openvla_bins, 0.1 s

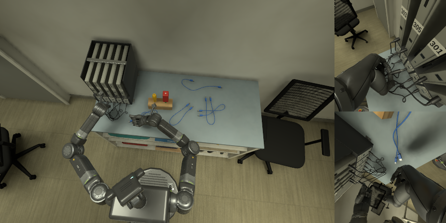R -268 38 1263, -99 -15 5, 0 27 96, 12, tips 18 28 106, 18 66 107, 6 43 74, -10 40 66, -21 39 59. L -436 -39 1315, 37 -3 93, 93 5 -36, 0, tips 18 -37 105, 20 -51 107, 6 -45 62, -10 -42 56, -22 -42 51. Base. Camera 1354, 1 -36 -93

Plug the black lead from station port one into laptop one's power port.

128 128 128 128 128 128 31 128 128 128 128 128 128 128 128 128 128 128 128 128 128 128 129 123 130 128 128 128 0 128 128 128 128 128 128 128 128 128 128 128 128 128 128 128 128 128 128
